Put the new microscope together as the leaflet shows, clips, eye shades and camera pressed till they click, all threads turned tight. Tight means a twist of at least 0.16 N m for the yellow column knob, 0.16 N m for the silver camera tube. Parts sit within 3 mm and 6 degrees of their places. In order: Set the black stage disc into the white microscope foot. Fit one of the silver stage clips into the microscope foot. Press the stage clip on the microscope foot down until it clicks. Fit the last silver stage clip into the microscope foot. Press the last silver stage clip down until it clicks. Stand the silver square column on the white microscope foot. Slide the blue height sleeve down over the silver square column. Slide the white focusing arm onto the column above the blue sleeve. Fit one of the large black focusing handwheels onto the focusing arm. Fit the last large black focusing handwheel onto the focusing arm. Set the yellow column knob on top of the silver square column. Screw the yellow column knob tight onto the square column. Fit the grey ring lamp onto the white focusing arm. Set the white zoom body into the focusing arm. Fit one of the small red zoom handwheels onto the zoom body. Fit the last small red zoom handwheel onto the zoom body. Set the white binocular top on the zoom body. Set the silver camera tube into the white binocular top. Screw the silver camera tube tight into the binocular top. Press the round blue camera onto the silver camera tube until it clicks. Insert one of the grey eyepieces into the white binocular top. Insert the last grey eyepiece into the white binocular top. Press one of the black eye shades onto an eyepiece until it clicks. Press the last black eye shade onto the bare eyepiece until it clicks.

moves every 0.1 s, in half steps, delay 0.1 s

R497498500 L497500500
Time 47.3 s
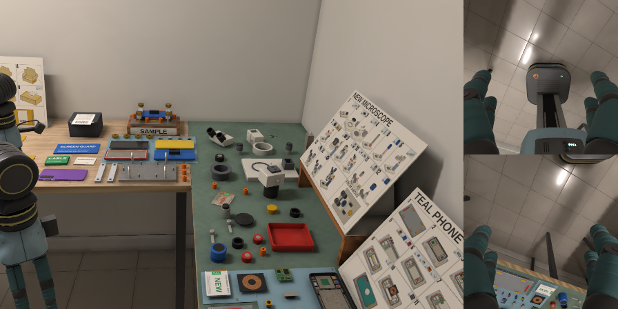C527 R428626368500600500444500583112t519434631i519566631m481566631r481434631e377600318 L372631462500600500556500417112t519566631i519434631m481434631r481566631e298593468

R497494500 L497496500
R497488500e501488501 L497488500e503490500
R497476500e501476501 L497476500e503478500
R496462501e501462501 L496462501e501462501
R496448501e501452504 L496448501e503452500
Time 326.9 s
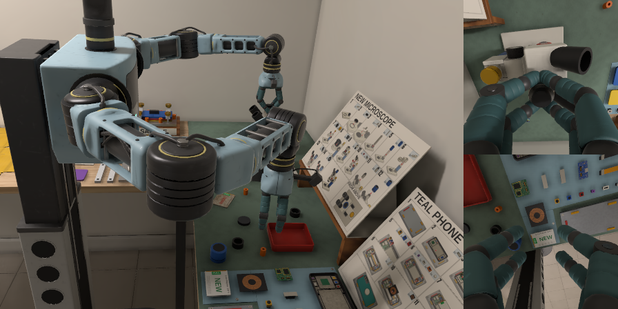C527 R533626424499600500487500401038t519473631i519527631m481527631r481473631e489566362 L543616573504600499400504500000t520504630i519493630m481494629r481507630e466569588

hold
hold
hold
L499500499500496500500t499489494m500517490r500481489
L499500499500492500500t499495497i500512494m500510495r500488494
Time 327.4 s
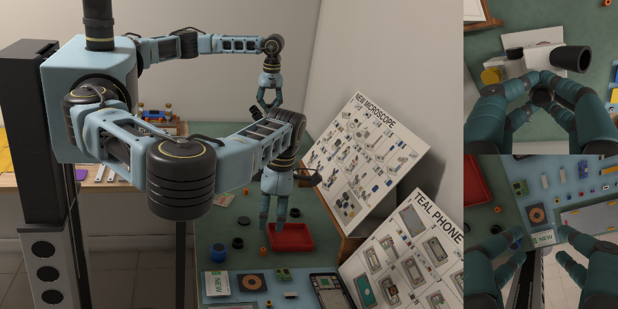C527 R533626424499600500487500401038t519473631i519527631m481527631r481473631e489566362 L543616573504600499400504502000t520504630i519493630m481495629r481507630e466569588

L497500500500490500500t499506500i500499499m500497500r500501499
L497500500500490500500t499512502i500490501m500489502r500510501
L496500499500490500500t499513502i500488501m500488502r500511501
L496500499500482500500t499512502i500487502m500487502r500512502
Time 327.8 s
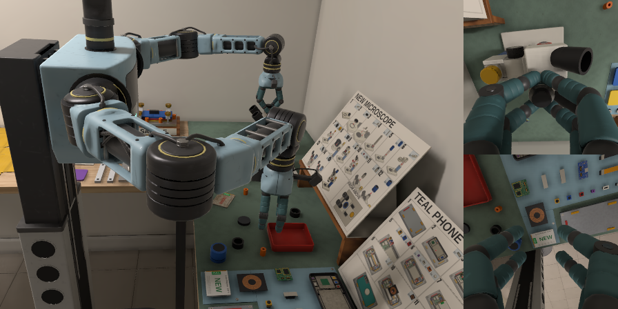C527 R533626424499600500487500401038t519473631i519527631m481527631r481473631e489566362 L543616573504600499400504498001t520509630i519492630m481493629r481509630e466569588

L499500499497448500500t499506501i500489502m500488502
L500500500496408501500t500501500i500496501m500495501r500502501
L499498499496376501500t500498500i500501500m500500499r500499500
L497498500496362501500m500503500e504496499
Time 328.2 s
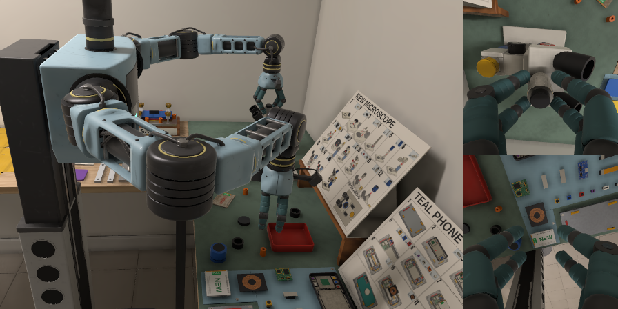C527 R533626425499600500487500401038t519473631i519527631m481527631r481473631e489566362 L543617573504600499403503474024t518520632i519480631m481480632r481520632e466569588

L497498500494356500500
L497498500494354500500m500502500
L497500500494354500500
L497500500494354500500
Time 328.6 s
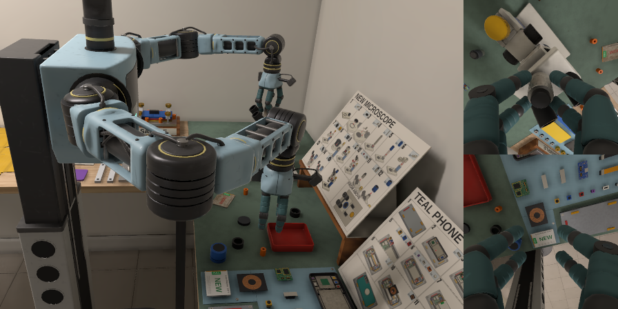C527 R533626424499600500487500401038t519473631i519527631m481527631r481473631e489566362 L543616573504600499449501414020t519518632i519482631m481482631r481518631e466569588

L499500499494354500500
L499498499494354500500
L497498497493354501500e503498500
L496498499493354501500
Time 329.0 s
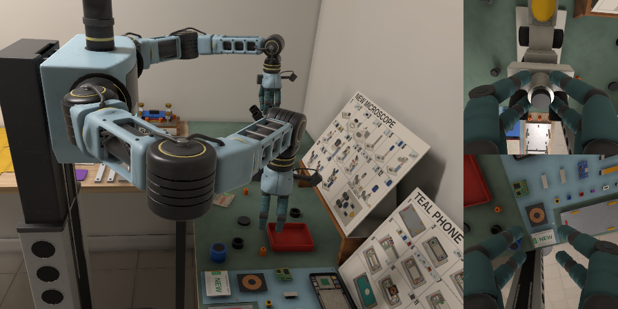C527 R533626424499600500487500401038t519473631i519527631m481527631r481473631e489566362 L544617573504600499527498404020t519518632i519482631m481483631r481518631e466569588

L497498500493354501500
L497498500496354501500
L497498500496354501500
L499500499494354503500
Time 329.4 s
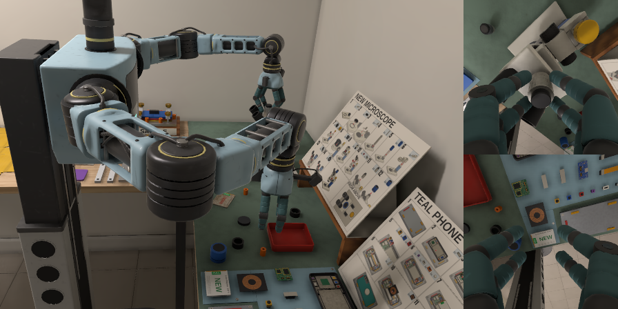C527 R533626424499600500487500401038t519473631i519527631m481527631r481473631e489566362 L543616573504600499588496453020t519518632i519482631m481483631r481518631e466569588

L499498499493354501500
L499498499493354501500e503498500
L497498500494354500500
L497498500496354501500
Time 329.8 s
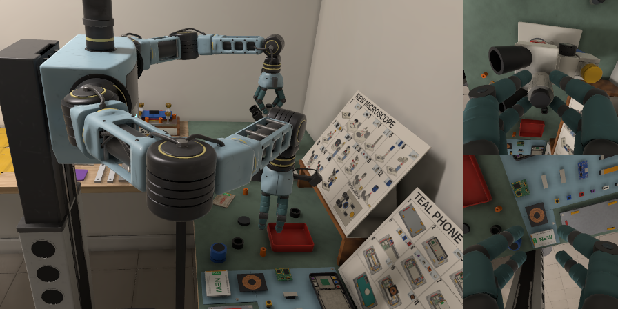C527 R533626424499600500487500401038t519473631i519527631m481527631r481473631e489566362 L544617573504600499595496531020t519518632i519482631m481483631r481518631e466569588

L496500499496354501500
L497500497493354501500
L497500497493354501500
L499498499493354501500
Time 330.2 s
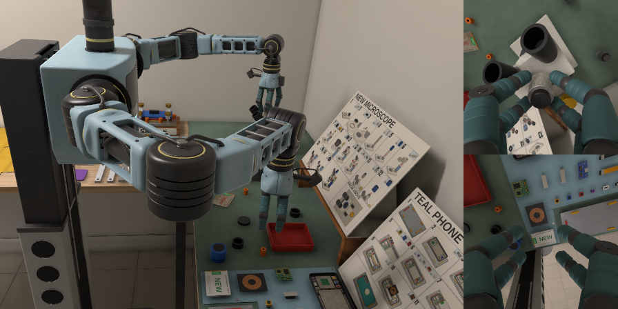C527 R533626424499600500487500401038t519473631i519527631m481527631r481473631e489567362 L543617573504600500543498590020t519518632i519482631m481483631r481518631e466569588

L497498500493356501500e504496499
L497498500494356500500
L497498500494354500500
L497498500494362500500
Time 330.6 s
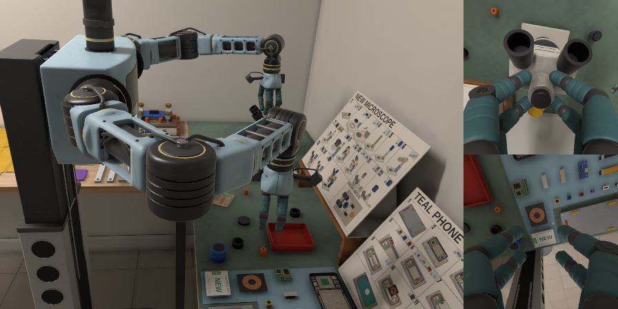C527 R533626425499600500487500401038t519473631i519527631m481527631r481473631e489566362 L543617573504600499465502594020t519517632i519482631m481483631r481518631e466569588

L497500500496398501500
hold
hold
L499498499
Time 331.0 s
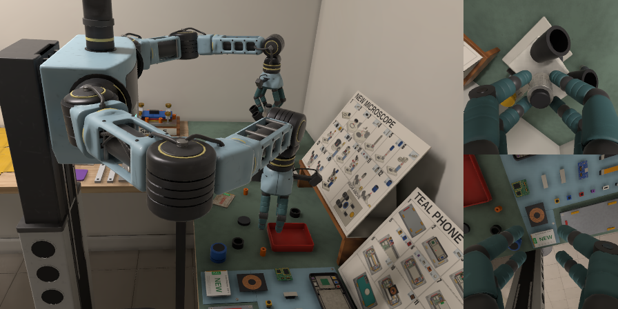C527 R533626424499600500487500401038t519473631i519527631m481527631r481473631e489566362 L543617573504600500417503556020t519518632i519482631m481483631r481518631e466569588

hold
hold
L497498500500502500500t500494500i500506500m500505500r500494500
L497498500500506500500
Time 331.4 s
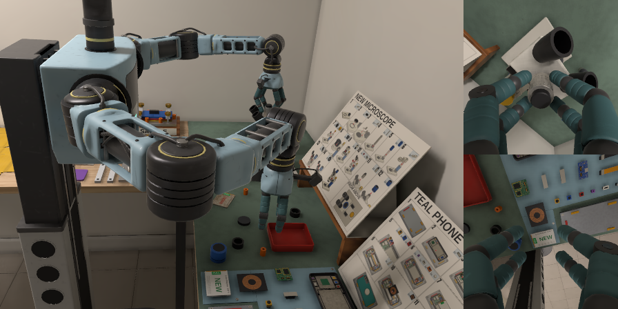C527 R533626424499600500487500401038t519473631i519527631m481527631r481473631e489566362 L543617573504600500415503553019t519517632i519482631m481483631r481518631e466569588

L497498500500510500500t500494500m500505500r500494500
L497498500500518500500t500494500i500506500m500505500r500494500
L497500500501552499500t500494500i500506500m500505500r500494500
L499500499504592499500t500499500m500506500r500494500
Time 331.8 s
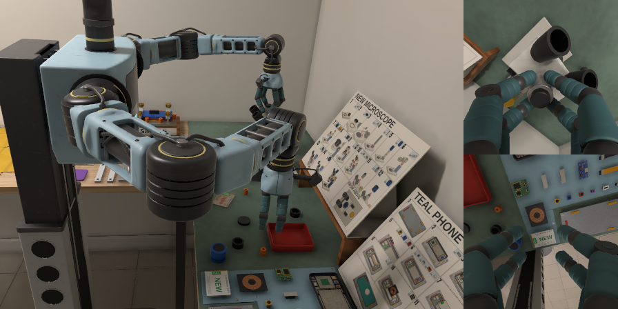C527 R533626425499600500487500401038t519473631i519527631m481527631r481473631e489566362 L543616573504600499419503559006t519510632i519488631m481488631r481512632e466569588

L499500499504624499500t500500499i500506499m500500499r500493499
L499500499506640500500t500495498i500506497m500505498r500494497
L497500500506644500500t500489496i500514494m500513494r500486493
L496500499506646500500t500484493i500521489m500521490r500479488
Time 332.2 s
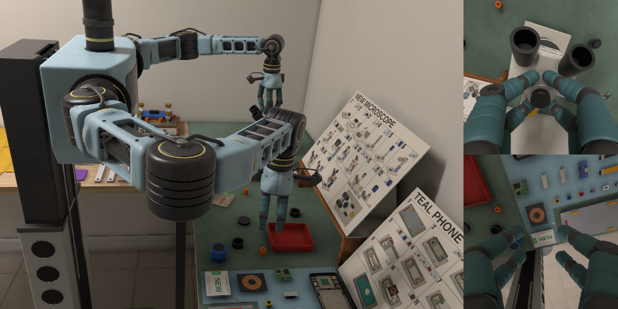C527 R533626424499600500487500401038t519473631i519527631m481527631r481473631e489566362 L543617573504600499472502596002t519508631i519491632m481490631r481509632e466569588

L497498497506646500500t499484492i500523487m500522488r500477487e503494500
L497498497506648500500
L499498499506648497500
L497496500506648497500
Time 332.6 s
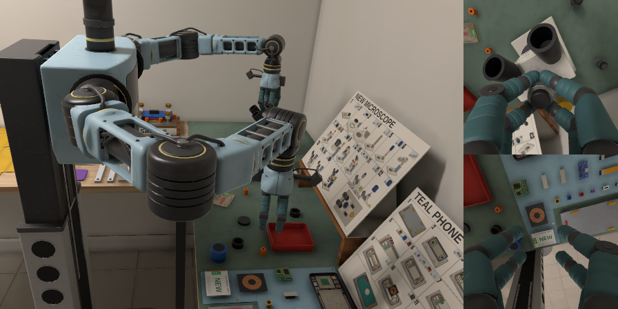C527 R533626425499600500487500401038t519473631i519527631m481527631r481473631e489566362 L543617573503600499550499587000t520505630i519492631m481493630r481508631e466569588

L496498499506646497500
L496498499506646500500
L496498499506646500500
L499498499506646500500
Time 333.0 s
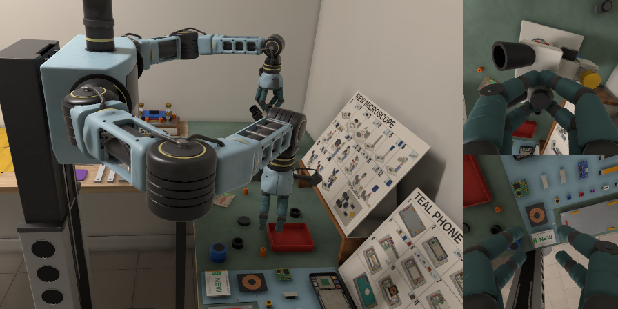C527 R533626425499600500487500401038t519473631i519527631m481527631r481473631e488566362 L543617573503600499597497523000t520505630i519492631m481493630r481508631e466569588

L499496499504648499500
L497496497504648499500
L496498499506648497500e501494501
L496498499506646497500
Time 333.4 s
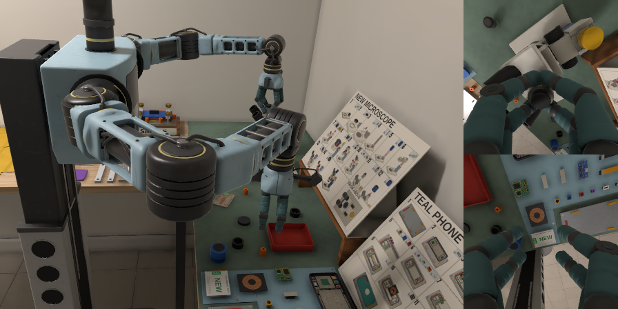C527 R533626425499600500487500401038t519473631i519527631m481527631r481473631e488567362 L544617573503600500584497445000t520505630i519492631m481493630r481508631e466569588

L496498499504646499500
L496498499506646500500
L497498500506646500500
L497496500506648500500
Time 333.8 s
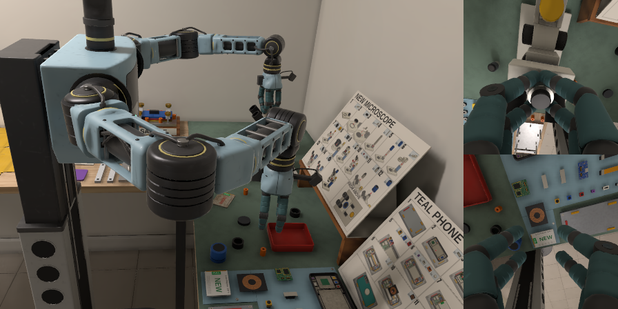C527 R533626425499600500487500401038t519473631i519527631m481527631r481473631e489566362 L543617573503600500518499402000t520505630i519492631m481493630r481508631e466569588

L497498500506648500500
L496498499506648500500
L496498499504646499500
L496496499504646499500
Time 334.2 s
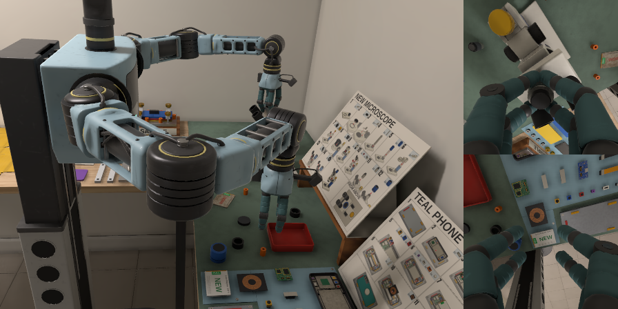C527 R533626424499600500487500401038t519473631i519527631m481527631r481473631e489566362 L543617573504600500441502419000t520505630i519492631m481493630r481508631e466569588

L499496499504646499500
L499496499506640500500
L499498499504602499500
L496498499503558500500
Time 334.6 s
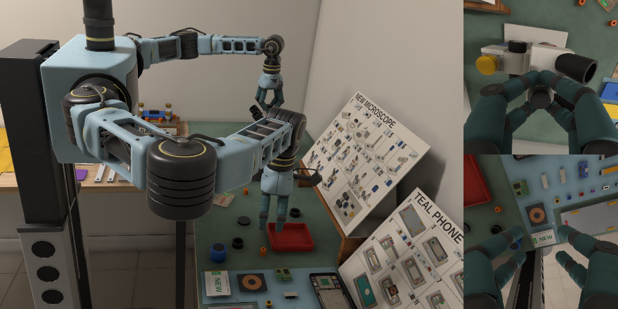C527 R533626425499600500487500401038t519473631i519527631m481527631r481473631e489566362 L544617573504600500401504485000t520505630i519492631m481493630r481508631e466569588

hold
hold
L499496499500502500500
hold
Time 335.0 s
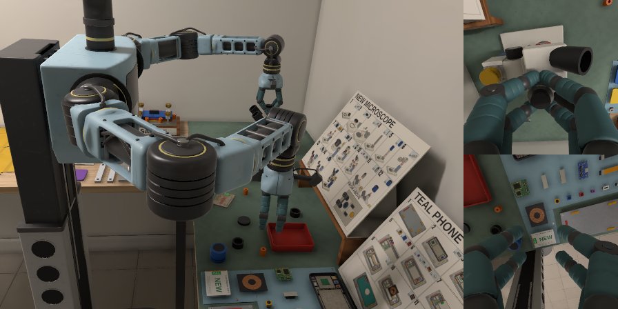C527 R533626425499600500487500401038t519473631i519527631m481527631r481473631e489566362 L543617573504600500400504501000t520505630i519492631m481493630r481508631e466569588

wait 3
L496496499
L494496497
L496494496
hold
hold
L497496497500498500500t499489494i500519489m500517490r500481489
L497496497500494500500t499498498i500508495m500507496r500492495
L497496497500490500500t499509500i500495499m500494500r500505499
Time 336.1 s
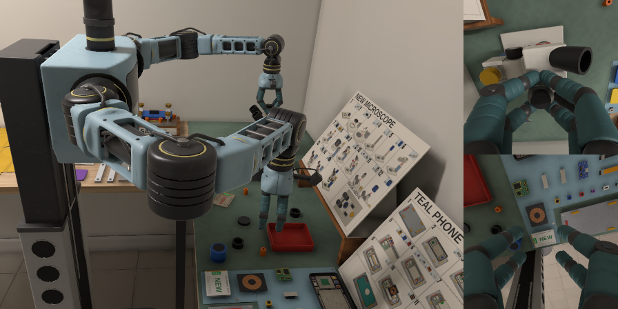C527 R533626425499600500487500401038t519473631i519527631m481527631r481473631e489566362 L543617573504600500400504501000t520505630i519492631m481493630r481508631e466569588

L497496497500490500500t499512501i500490500m500490501r500510500
L496496499500490500500t499512501i500489501m500489501r500510501e503494500
L496496499499482499500i500490501m500490501r500510501e503494500
L497498500497448500500t500502500i500496500m500495500r500504500
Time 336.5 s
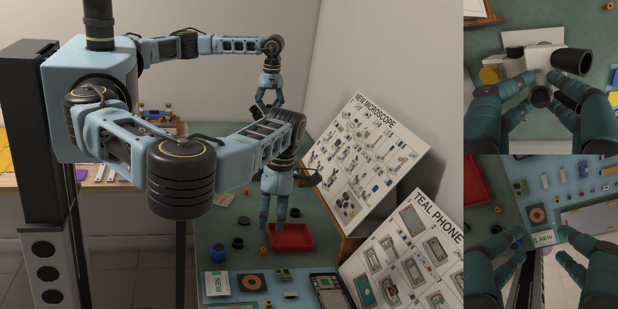C527 R533626425499600500487500401038t519473631i519527631m481527631r481473631e489566362 L543617573504600500400504496015t519516631i519485631m481485631r481515631e466569588

L497500500496408501500i500499500m500499500r500501500
L497500500494376500500i500502500m500502500r500499500
L497500500494362500500
L497498500494356500500r500499500
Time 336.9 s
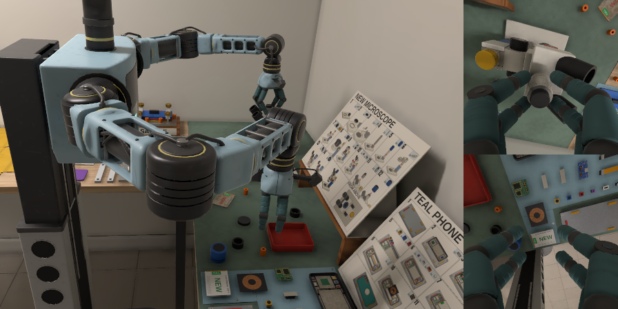C527 R533626424499600500487500401038t519473631i519527631m481527631r481473631e489566362 L543616573504600500410503457021t519518631i519481631m481481631r481519631e466568588

L497498500494356500500
Re500500500 L499498499494354500500e503496497
L499498499494354500500
L499498499494354500500
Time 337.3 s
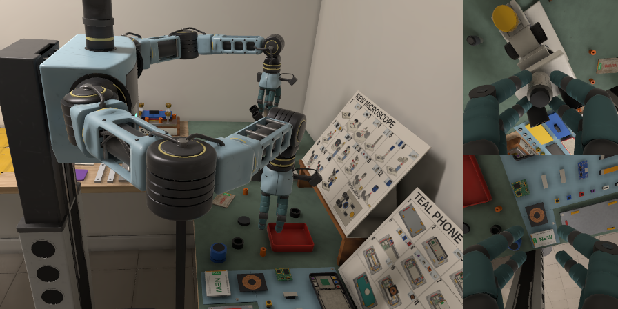C527 R533626424499600500487500401038t519473631i519527631m481527631r481473631e489566362 L543616573504600500467501406019t519518631i519482631m481483631r481518631e466569588

L496500499494354500500
L496500499494354500500
L497500500494354500500
L497498500494356500500
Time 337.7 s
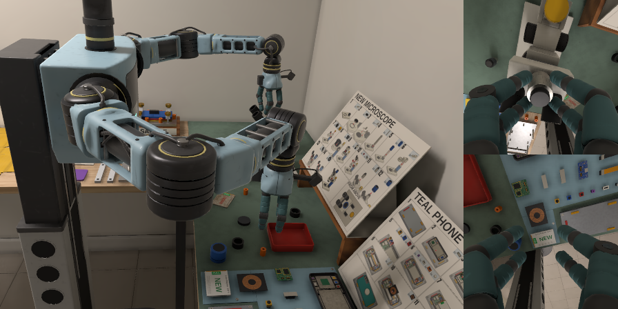C527 R533626424499600500487500401038t519473631i519527631m481527631r481473631e489566362 L543617573504600500546498411019t519518631i519483631m481483631r481518631e466569588

L499498499494356500500
L499498499494354500500e504498499
L499498499494354500500
L497498500494354500500
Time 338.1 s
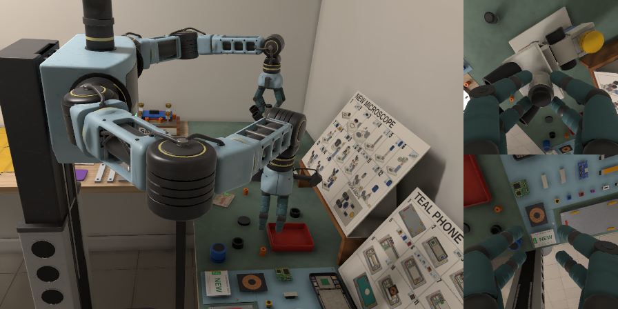C527 R533626425499600500487500401038t519473631i519527631m481527631r481473631e489566362 L543617573504600500596496471019t519518631i519483631m481483631r481518631e466569588

L497498500493354501500
L496498499493354501500
L499498499493354501500
L499498499494356500500
